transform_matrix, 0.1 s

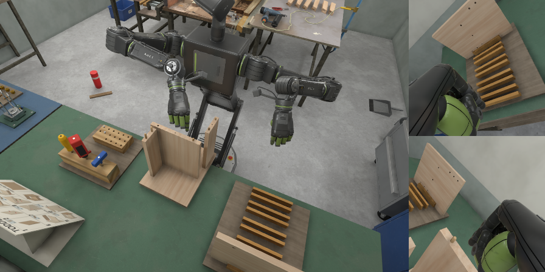R 493 90 1137, 24 24 -94, 81 49 33, 0, tips 21 44 81, 18 46 124, 6 44 74, -10 40 67, -22 39 60. L 362 404 1089, -3 9 -100, -96 -26 0, 0, tips 21 -44 81, 18 -47 124, 6 -43 74, -9 -40 66, -22 -39 60. Base. Camera 990 355 1778, -60 -23 -77, -42 91 6
right matrix: -0.539 0.807 0.242 0.493 0.838 0.487 0.244 0.090 0.079 0.334 -0.939 1.137; gripper: 0.000; thumb: 0.021 0.044 0.081; index: 0.018 0.046 0.124; middle: 0.006 0.044 0.074; ring: -0.010 0.040 0.067; little: -0.022 0.039 0.060
left matrix: 0.262 -0.965 -0.027 0.362 -0.960 -0.263 0.094 0.404 -0.097 0.002 -0.995 1.089; gripper: 0.000; thumb: 0.021 -0.044 0.081; index: 0.018 -0.047 0.124; middle: 0.006 -0.043 0.074; ring: -0.009 -0.040 0.066; little: -0.022 -0.039 0.060
base: 0.000 0.000 0.000

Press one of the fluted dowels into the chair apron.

right matrix: -0.540 0.807 0.239 0.503 0.837 0.487 0.247 0.034 0.083 0.334 -0.939 1.143; thumb: 0.021 0.045 0.081; index: 0.017 0.047 0.125; ring: -0.010 0.040 0.066; little: -0.022 0.038 0.060
left matrix: 0.261 -0.965 -0.028 0.362 -0.960 -0.263 0.096 0.401 -0.100 0.002 -0.995 1.090; index: 0.018 -0.048 0.125; middle: 0.007 -0.044 0.074
